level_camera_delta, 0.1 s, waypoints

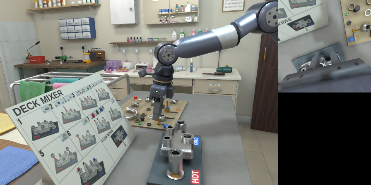R 53 294 700, -14 99 5, 34 0 94, 32. Base. Camera 416, -1 28 96, 100 4 0

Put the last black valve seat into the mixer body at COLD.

R485516584500496496500 B500500500
